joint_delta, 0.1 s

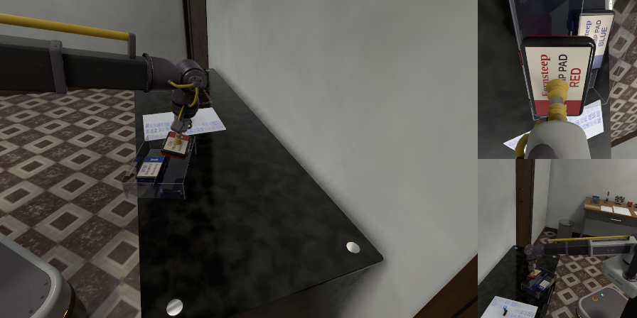R joints -54 79 127 127 7 -92 104, 423 562 93, -24 -12 -96, -73 -63 26, 0. Torso joints 405. Camera 825 97 471, -33 74 -58, 90 43 3

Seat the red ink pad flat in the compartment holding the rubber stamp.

R500496499499503502504500
